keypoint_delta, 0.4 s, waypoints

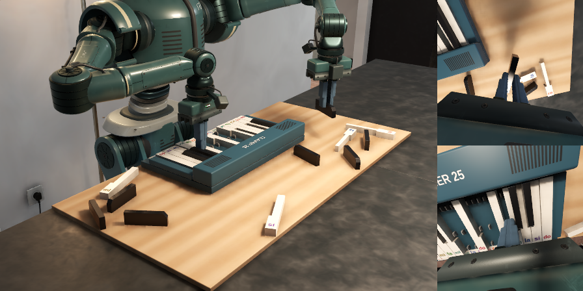R -47 522 1221, 0 100 0, -63 0 -78, 0. L 291 470 1388, 0 100 2, 93 -1 36, 11. Base. Camera 587, 0 40 92, 100 1 0

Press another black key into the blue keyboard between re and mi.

R499513499 L500500500490501496510501504 B500500500
